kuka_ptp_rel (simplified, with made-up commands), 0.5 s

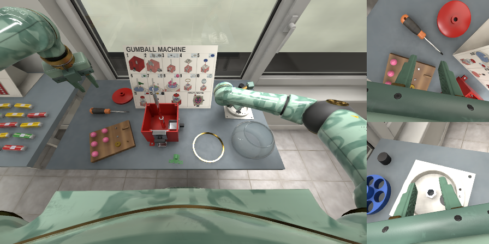R joints 71 32 -89 86 68 -125 -14, 571 -305 59, 35 -67 -65, -89 -46 -1, 40. L joints 86 63 -72 104 112 -114 -74, 519 366 218, 17 10 -98, 49 -87 0, 40. Torso joints 280. Base. Head 0 60. Camera 157 0 559, 50 0 -86, -1 -100 0

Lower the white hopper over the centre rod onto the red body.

R: PTP_REL {A1 -2.37, A2 -2.19, A3 -1.71, A4 -5.44, A5 -5.22, A6 6.52, A7 -2.13}
